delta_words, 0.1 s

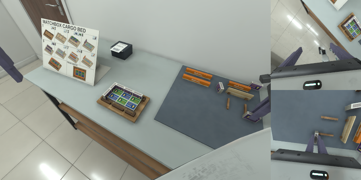R 528 490 286, 0 100 0, 51 0 86, 14. L -380 223 223, 0 100 0, 93 0 38, 128. Base. Head -22 48. Camera 530, 0 74 67, 100 0 0

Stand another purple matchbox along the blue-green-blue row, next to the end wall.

R up 27 tipaway 0 close 2 L right 0 B500500500 E499500
